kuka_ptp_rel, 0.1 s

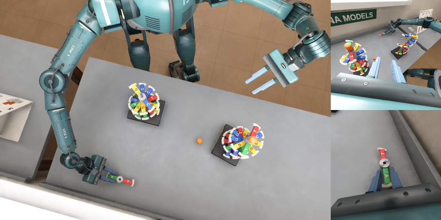R joints 71 52 -94 49 -32 47 -100, 630 -381 20, 51 56 -65, 83 -50 23, 24. L joints 68 54 -31 102 -67 84 -27, 464 185 358, 21 -79 -58, -97 -25 0, 30. Torso joints 340. Base. Camera 618 -155 1110, -19 6 -98, 26 97 1

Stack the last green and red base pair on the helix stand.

R: PTP_REL {A1 -0.03, A2 -0.06, A3 0.02, A4 -0.12, A5 0.02, A6 0.05, A7 -0.04}
